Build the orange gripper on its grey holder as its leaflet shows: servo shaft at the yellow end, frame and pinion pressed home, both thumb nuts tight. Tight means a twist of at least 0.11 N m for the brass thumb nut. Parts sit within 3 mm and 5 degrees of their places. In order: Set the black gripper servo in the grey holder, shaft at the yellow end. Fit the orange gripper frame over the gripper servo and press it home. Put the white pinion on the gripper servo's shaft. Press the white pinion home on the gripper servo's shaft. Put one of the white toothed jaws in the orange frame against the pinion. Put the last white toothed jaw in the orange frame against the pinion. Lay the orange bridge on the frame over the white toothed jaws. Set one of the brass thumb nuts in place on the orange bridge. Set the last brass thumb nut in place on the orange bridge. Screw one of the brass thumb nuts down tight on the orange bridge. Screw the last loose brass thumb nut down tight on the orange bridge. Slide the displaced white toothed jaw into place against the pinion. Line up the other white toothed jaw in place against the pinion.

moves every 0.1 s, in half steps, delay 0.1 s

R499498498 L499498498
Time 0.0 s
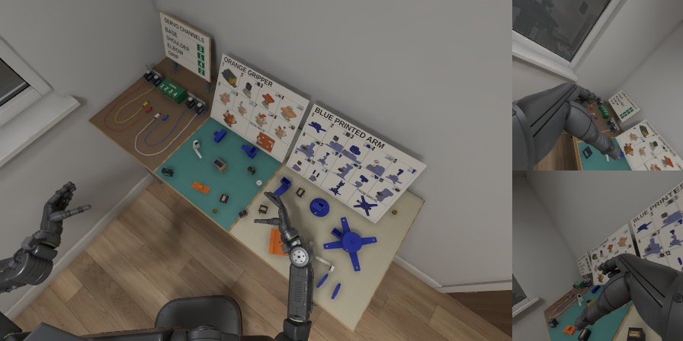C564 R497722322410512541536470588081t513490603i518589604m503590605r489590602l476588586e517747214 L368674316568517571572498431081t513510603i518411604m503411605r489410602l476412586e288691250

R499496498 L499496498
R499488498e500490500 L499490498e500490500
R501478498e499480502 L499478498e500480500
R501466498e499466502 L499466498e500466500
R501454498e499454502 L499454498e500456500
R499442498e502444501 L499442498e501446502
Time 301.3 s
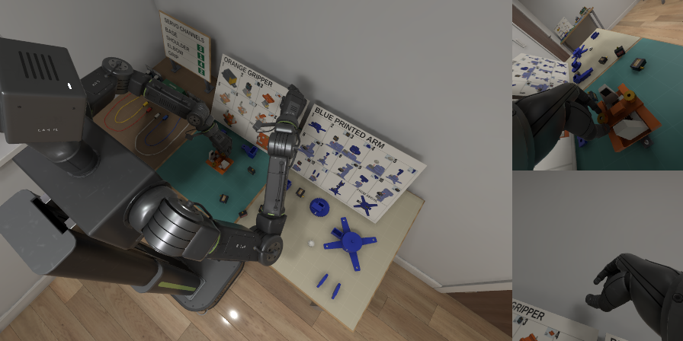C564 R518664395494554584548427550011t513523604i513556605m506536562r491533556l482534549e497699286 L457742387500600500419500559012t513478605i513444606m506463562r492466555l482467550e376665420

Lt500494500i501506500
Lt500498499
Lt500494498i501508498l501500500
Lt501489496i502512495m500500497r500500498l501500498
Lt501485495i502515494
Lr500500498
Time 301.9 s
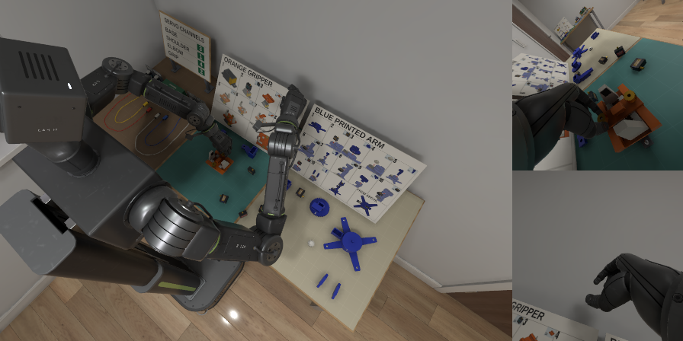C564 R518664395494554584548427550011t513523604i513556605m506536562r491533556l482534549e497699286 L457742387500600500419500559005t512474605i513449606m506463561r492466555l482467549e376665420

Lm500500497r500500498l500500498
Lt502485495r500500498
L498498499500502500500t502482494i503517494m500500497r500500498l500500498
L499498498500512500500t504471487i505527486m500500497r500500498l500500498
L501498498500524500500t506463480i508534479r500500498
L501498498502538501500i508535478m500500498r500500498l500499498
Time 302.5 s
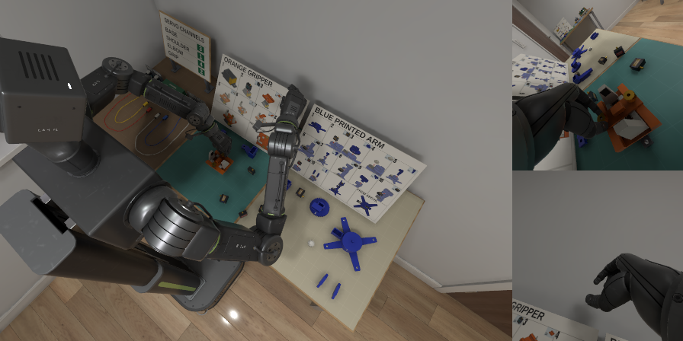C564 R518664395494554584548427550011t513523604i513556605m506536562r491533556l482534549e497699286 L457742387500600500420500560004t512473604i513450605m506463556r492466551l482467546e376665420

L501498498500552500500m500499498r500499498
L502498499500564500500i508535477
L502498499500574500500r500499499l500499499
L502498499500578500500
L502498499500578500500t499465480r499499499
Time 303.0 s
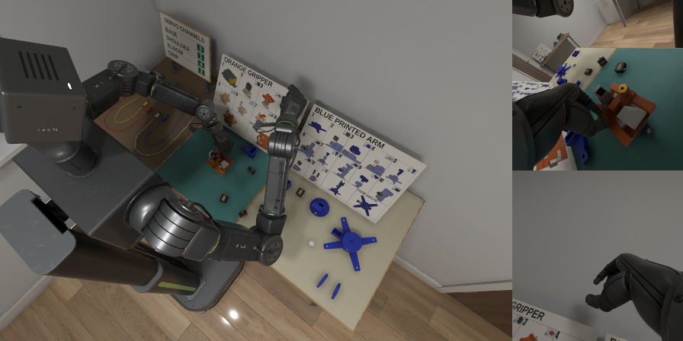C564 R518664395494554584548427550011t513523604i513556605m506536562r491533556l482534549e497699286 L458742387500600500445500584003t518471604i513450605m506462553r492465548l482466543e381667418

L501498498498556499500e550502485
L501498498498534499500
L499498498500514500500t493466481i508535477
hold
hold
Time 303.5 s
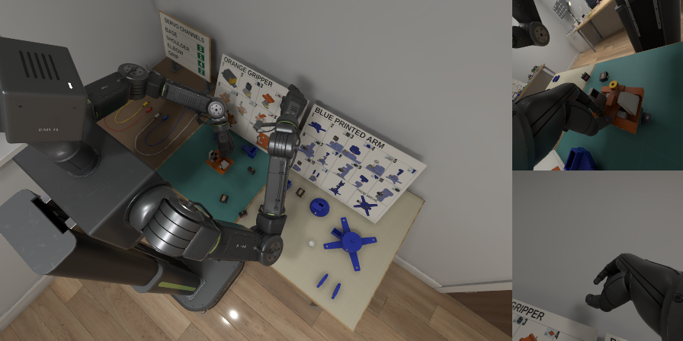C564 R518664395494554584548427550011t513523604i513556605m506536562r491533556l482534549e497699286 L459742387500600499478501598001t523470604i513450605m506462553r491464547l482465543e389668416

Lt491467481i508536477
Lt494473487i506529485
Lt496491497i502511496
Lt500501500i500499500
Lt500501500i500499500
Lt500501500i500498500
Lt499501500i500498500
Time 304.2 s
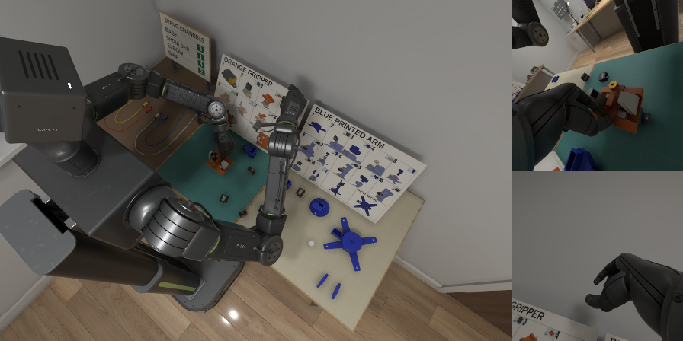C564 R518664395494554584548427550011t513523604i513556605m506536562r491533556l482534549e497699286 L458742387500600500479500598005t524472604i513448606m506462553r491464547l482465543e389668416

Lt497506500i500495500m500500501r500501501l500500501
Lt492508500i499494499m500499503r500501504l500500502
Lt491507500i500496499m500501506r500501503l501502504
Lt493503501i500498500m500503505l500501503
Lt496500500m500501505r501502503l501502504
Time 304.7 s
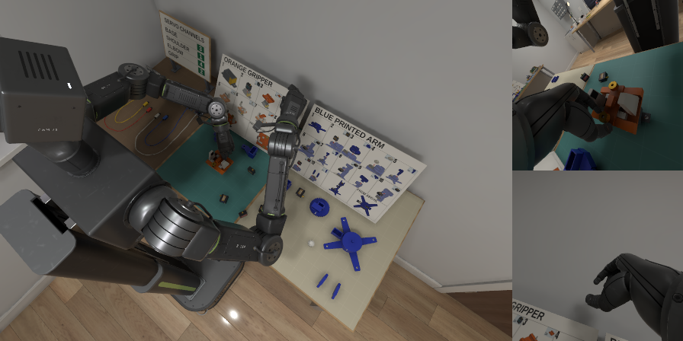C564 R518664395494554584548427550011t513523604i513556605m506536562r491533556l482534549e497699286 L458742387500600500479500598015t515480604i513442605m506463558r491465551l482466546e389668416

Lt498499500m500501503l500501503
Lr500501503l501501502
Lt499500500m499500502l500500501
Ll500500501
Lr500499501
hold
L498498499500498500500t500498500i500502500r500499501
L498498499500488500500t500492498i501509498m500499500
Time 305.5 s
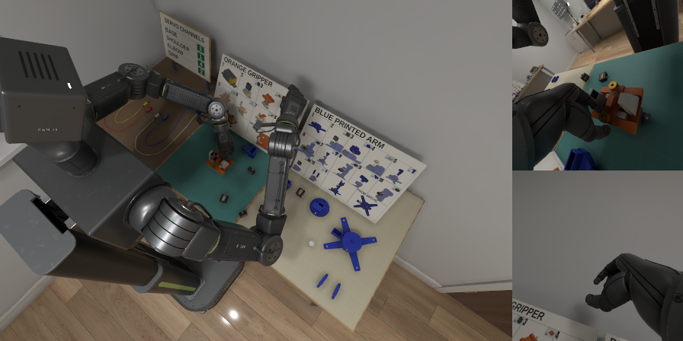C564 R518664395494554584548427550011t513523604i513556605m506536562r491533556l482534549e497699286 L458742387500600500479500598014t513480604i513441605m505464562r492466555l482467550e389668416

L496500499500476500500t500499500i500502500
L496500499500456500500t501491498i501509498m500500499
L494500498500440500500t500502501i499497501m500500501
L494498498500428500500
L492498498500424500500t499504501i499495501m500500501
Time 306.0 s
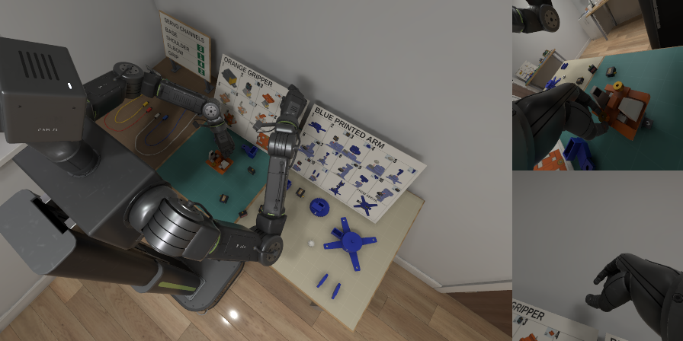C564 R518664395494554584548427550011t513523604i513556605m506536562r491533556l482534549e497699286 L458742387499600500455499589007t513475604i513447605m505464562r492466555l482467550e385668417

L494498498501430498500i500498500e464480517
L495498496501442498500t500501500
L497498497499458498500
L497498497498470499500
L497498497
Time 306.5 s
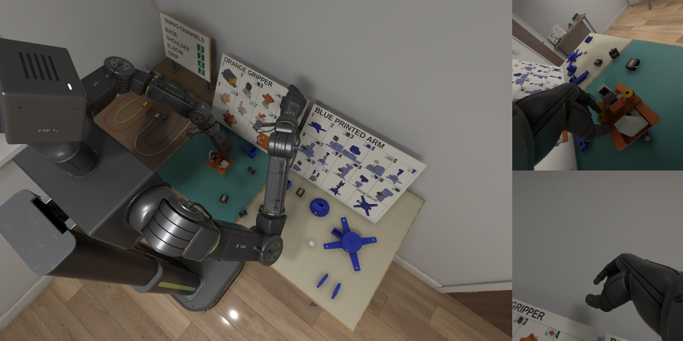C564 R518664395494554584548427550011t513523604i513556605m506536562r491533556l482534549e497699286 L457742387500600501423499564011t513477604i513444605m505463563r492466555l482467550e378664420

hold
hold
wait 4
Lt500495500i500504500
hold
Li500505500
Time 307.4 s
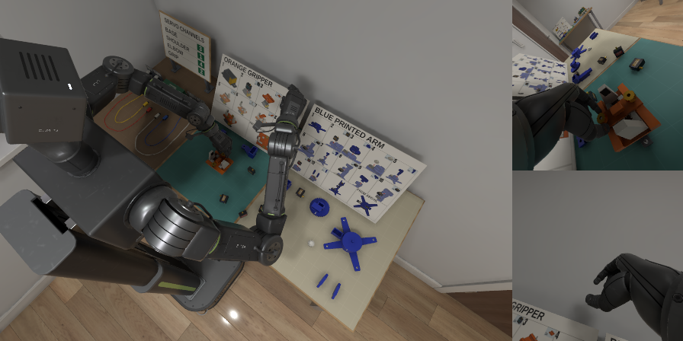C564 R518664395494554584548427550011t513523604i513556605m506536562r491533556l482534549e497699286 L457742387499600500420500560010t513477604i513444605m505463563r492466555l482467550e377664420

Lt500496500i500505500
Lt500499499i500502499
Lt501493498i501507498m500500498r500500499l501500499
L498500499t501488496i502511496m500500497r500500497l501500498
Lt501486496i502512496
Li502512496m500500497l501500498
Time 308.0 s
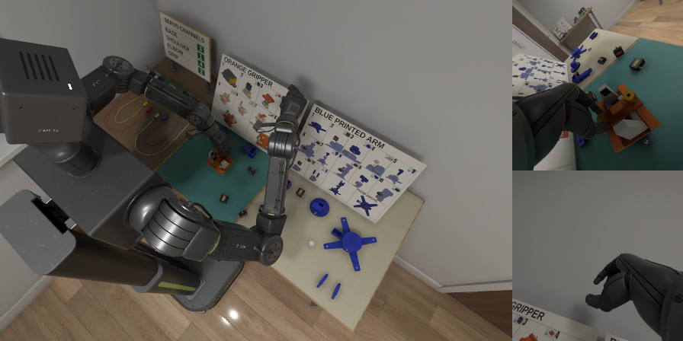C564 R518664395494554584548427550011t513523604i513556605m506536562r491533556l482534549e497699286 L457742387499600500420500560005t513473604i513448605m505463561r492466554l482467549e377664420

Lm500500497r500500498l501500498
L499498498500502500500t502484494i502516494r500500498
L499498498500512500500t503473488i504526487m500500497r500500498l500500498
L501498498501524498500t505467482i506532481r500500498l500500498
L501498498500538500500t505467482i507532481m500500497r500500498
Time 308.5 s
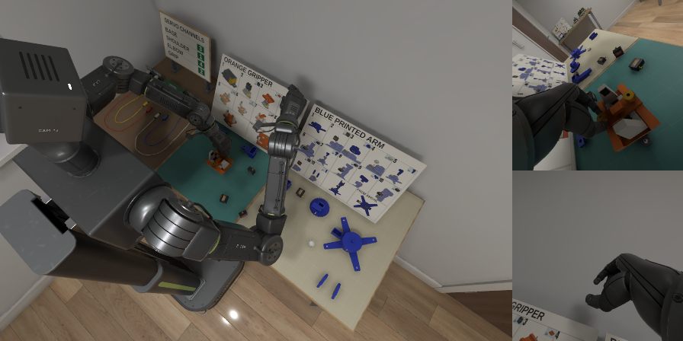C564 R518664395494554584548427550011t513523604i513556605m506536562r491533556l482534549e497699286 L457742387499600500421500561003t512472604i513449605m505463557r492466551l483467546e377664420

L501498498500552500500t505467482i507533481r500500498l500499498
L502498501500564500500m500500498r500499498
L502498499500574500500t503467482m500499498e546512484
L502498499500578500500
L503498497498578499500
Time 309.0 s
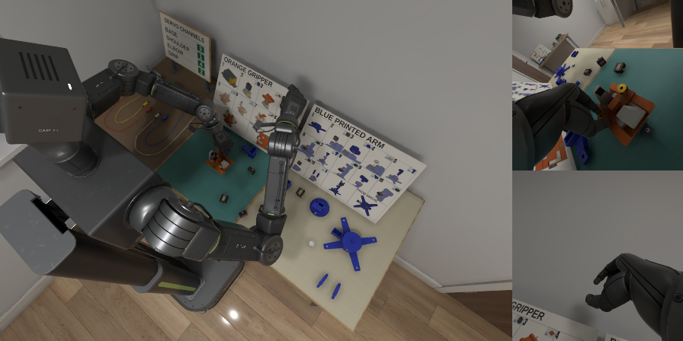C564 R518664395494554584548427550011t513523604i513556605m506536562r491533556l482534549e497699286 L458742387499600501446499584002t517471604i513449605m505463554r492466548l482466544e382666419

L502498499498558499500t497468483i507533480r500499499l500499499
hold
L499498498t492469483
hold
hold
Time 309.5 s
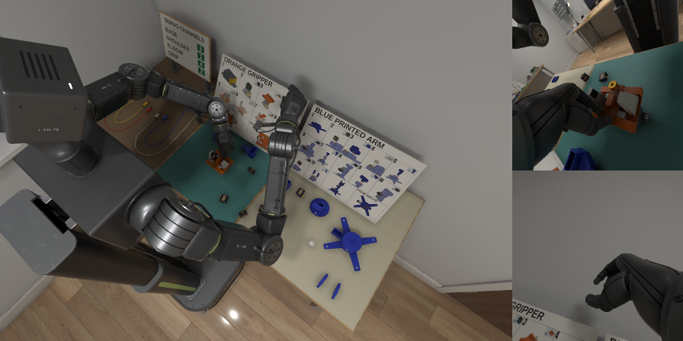C564 R518664395494554584548427550011t513523604i513556605m506536562r491533556l482534549e497699286 L458742387500600499479500598001t523469603i513449605m505462553r492465547l482465543e390668416

Lt490469483r499499500
Lt493475488i505526486
Lt496491497i502510497r500500499
Lt500501500i500499500r501501500
Lt500501500i500499500
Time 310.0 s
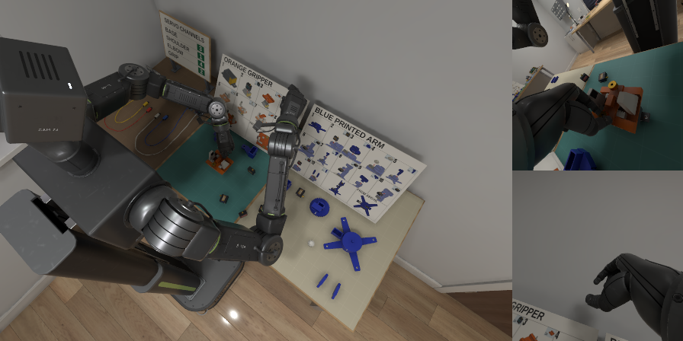C564 R518664395494554584548427550011t513523604i513556605m506536562r491533556l482534549e497699286 L458742387500600500480500598002t523470604i513449605m505462553r492464547l482465543e390668416

Lt500501500i500498500
Lt499502500i500498500
Lt498506500i500495500m500500501r500500501l500500501
Lt493508500i500495500m500500503r499501503l500501503
Lt492506501i500497500m500502506l500502505
Lt493503501m500500505r499501506
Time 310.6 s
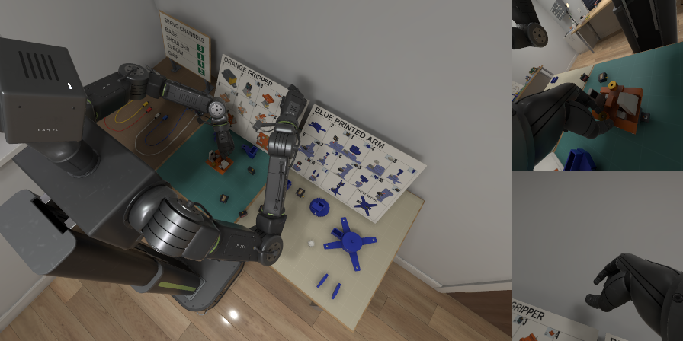C564 R518664395494554584548427550011t513523604i513556605m506536562r491533556l482534549e497699286 L458742387500600500480500598012t521477604i513443605m505462554r492465548l482466544e390668416

Lt496501500m500500503
Lm500500502
Lt499500500m500500502r500500502l501500501
Lt499500500l501500501
Lm500500502l501500501
Lm500500502r500500501l500500501
Ll500500501
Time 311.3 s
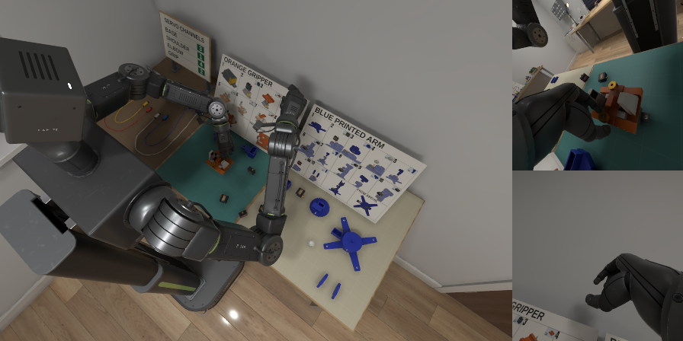C564 R518664395494554584548427550011t513523604i513556605m506536562r491533556l482534549e497699286 L458742387500600500480500598015t513480604i513442605m505463561r491466555l482467549e390668416

L498498499501498498500t500498500i500502500l500500501
L498498499501488498500t500493498i501508498
L496500499502476501500t500498500i500502500
L494500498502456501500t500491498i501509498r500500499e469492512
L494500498500438500500t501484495i502515494m500500497r500500497l500500498
L494498498500426500500t499502501i499497501m500500501r500499500l500500501
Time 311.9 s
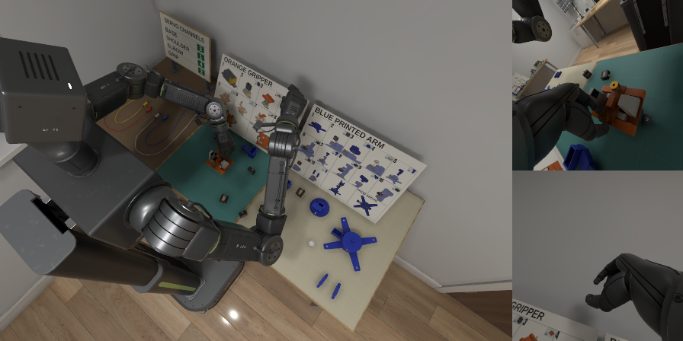C564 R518664395494554584548427550011t513523604i513556605m506536562r491533556l482534549e497699286 L458742387500600501469499595008t513475604i513447605m505463562r491466556l482467550e387667417

L494498498501424498500t500506501i499494501m500500501r500500501l500500501
L494498498501430498500t501507502i499493502e468478516
L495498496499440498500
L495496496499456498500t500501500i500499500
L497496495499470498500t500499500i500501500
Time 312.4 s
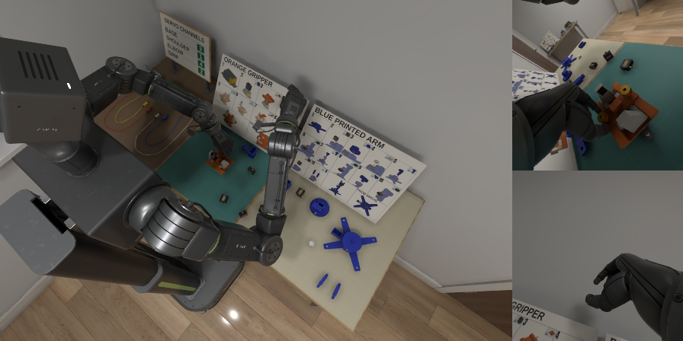C564 R518664395494554584548427550011t513523604i513556605m506536562r491533556l482534549e497699286 L457743387499600501428499570013t513479605i513443606m505463562r492466556l482467550e379664420

hold
L499498498498492499500t500499500
hold
hold
hold
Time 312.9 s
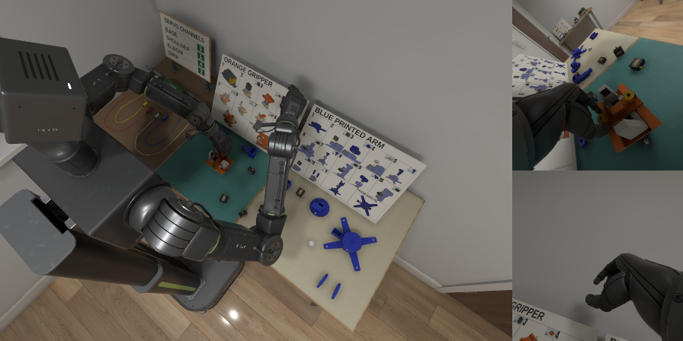C564 R518664395494554584548427550011t513523604i513556605m506536562r491533556l482534549e497699286 L457742387500600500420500560012t513478605i513444606m505463562r492466556l482467550e378663421

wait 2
Lt500495500i500507500
hold
Lt500495500i501507500
Lt500498499i501504499
Lt500493498i501508497m500500499r500500499l501500499
